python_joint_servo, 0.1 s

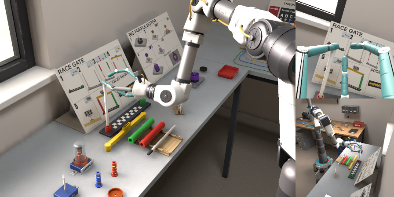R joints 15 95 -86 108 -35 -85 -101, 366 -730 242, 63 -77 -9, -77 -60 -20, 32, tips 0 -23 200, 19 11 199, -19 11 199. Torso joints 487. Base. Camera 631 589 957, -27 -82 -51, -95 31 1
arm.servo_j([0.257, 1.659, -1.500, 1.891, -0.603, -1.479, -1.769])
arm.gripper.move(0.032)
arm.move_thumb(0.000, -0.023, 0.200)
arm.move_index(0.019, 0.011, 0.199)
arm.move_middle(-0.019, 0.011, 0.199)
torso.move(0.487)
base.move(0.000, 0.000, 0.000)

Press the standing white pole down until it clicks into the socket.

arm.servo_j([0.251, 1.636, -1.504, 1.866, -0.605, -1.474, -1.763])
arm.gripper.move(0.031)
arm.move_thumb(0.000, -0.021, 0.199)
arm.move_index(0.019, 0.010, 0.199)
arm.move_middle(-0.019, 0.012, 0.199)
